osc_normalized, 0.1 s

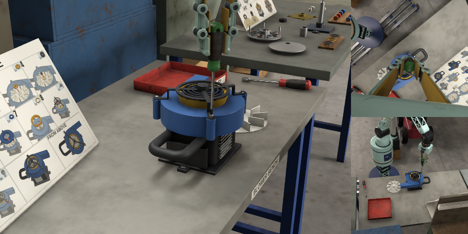R 708 67 315, 0 0 -100, 96 27 0, 30. Base. Camera 817 1107 603, -3 -92 -40, -100 3 0

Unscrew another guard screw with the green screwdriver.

[0.002, 0.000, 0.000, -0.004, 0.000, 0.243, 1.00, 0.000, 0.000, 0.000]
